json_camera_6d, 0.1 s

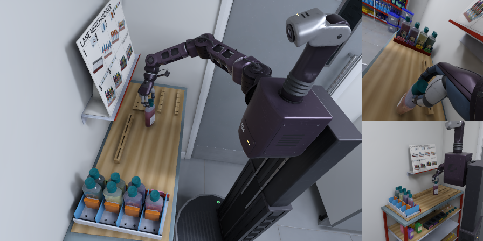R -156 -89 1126, 7 74 67, -48 61 -63, 33, tips 13 15 105, 20 60 106, 6 60 105, -8 34 55, -18 32 50. Base. Camera 954, 12 -67 -73
{"arm": {"position": [-0.156, -0.089, 1.126], "rotation": [0.876, 0.275, -0.396, -0.477, 0.610, -0.632], "gripper": 0.033, "thumb": [0.013, 0.015, 0.105], "index": [0.020, 0.060, 0.106], "middle": [0.006, 0.060, 0.105], "ring": [-0.008, 0.034, 0.055], "little": [-0.018, 0.032, 0.050]}, "base": [0.000, 0.000, 0.000]}

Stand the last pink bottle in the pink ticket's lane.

{"arm": {"position": [-0.156, -0.089, 1.126], "rotation": [0.876, 0.275, -0.396, -0.477, 0.610, -0.633], "gripper": 0.028, "thumb": [0.013, 0.014, 0.105], "index": [0.020, 0.055, 0.106], "middle": [0.006, 0.057, 0.105], "ring": [-0.008, 0.034, 0.055], "little": [-0.018, 0.032, 0.050]}, "base": [0.000, 0.000, 0.000]}
